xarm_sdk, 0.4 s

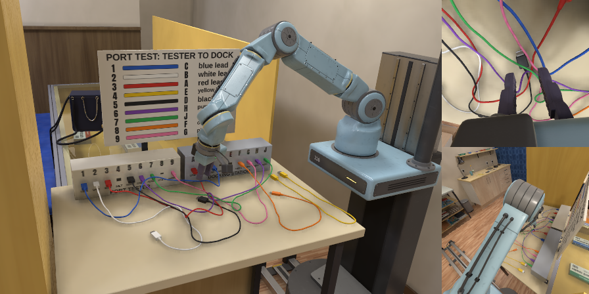R 673 25 91, 12 -20 -97, -86 -50 0, 29. Base. Camera 1057 973 599, -39 -84 -38, -91 41 5
arm.set_servo_cartesian([672.7, 24.7, 91.2, -180.0, -13.2, -59.8])
arm.set_gripper_position(343)
base.move(0.0, 0.0, 0.0)

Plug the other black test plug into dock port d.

arm.set_servo_cartesian([654.4, 58.3, 89.4, -180.3, -12.3, -51.8])
